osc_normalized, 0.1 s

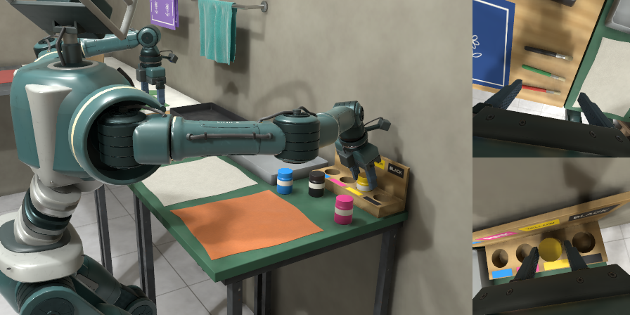R 678 -218 857, 42 5 -90, -2 -100 -6, 49. L 357 388 960, 0 0 -100, 0 -100 0, 110. Base. Camera -236 -1079 1387, 49 79 -36, 85 -52 0

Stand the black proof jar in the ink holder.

[-0.025, 0.002, 0.051, 0.000, 0.000, 0.000, 0.10, 0.000, 0.000, 0.000, 0.000, 0.000, 0.000, -1.00, 0.000, 0.000, 0.000]
